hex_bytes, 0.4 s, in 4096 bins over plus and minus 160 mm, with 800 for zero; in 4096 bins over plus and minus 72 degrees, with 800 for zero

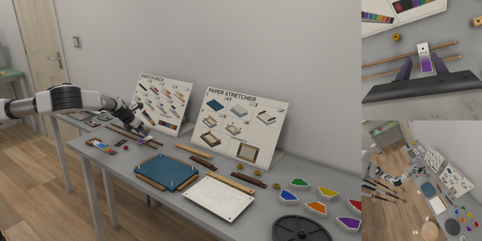R -220 621 1267, 38 82 42, 73 1 -68, 52. Base. Camera 680, -1 41 91, 100 3 0

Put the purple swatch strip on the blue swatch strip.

7858398C0800800800872800800800
